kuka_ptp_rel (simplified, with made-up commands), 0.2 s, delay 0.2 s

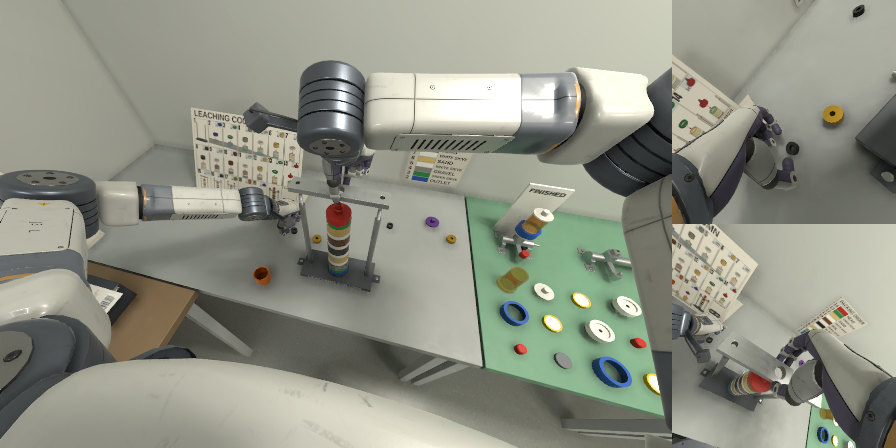R joints 104 5 -88 105 69 -95 99, 460 101 336, -1 0 -100, 100 1 -1, 31, tips 15 23 124, 24 68 125, 6 68 125, -10 43 56, -22 42 51. L joints 72 58 -107 96 43 -30 50, 565 285 23, 0 0 -100, -96 29 0, 25, tips 16 -19 106, 16 -75 107, 6 -44 75, -10 -40 66, -22 -39 60. Torso joints 728. Base. Head 15 51. Camera 123 20 654, 61 16 -78, 26 -97 0

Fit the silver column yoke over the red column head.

R: PTP_REL {A1 -0.99, A2 -0.01, A3 -0.92, A4 0.23, A5 -1.15, A6 0.58, A7 0.46}
R: GRIP(16.0)
L: PTP_REL {A1 0.02, A2 -0.07, A3 -0.03, A4 -0.10, A5 0.10, A6 0.02, A7 -0.06}
L: GRIP(25.5)
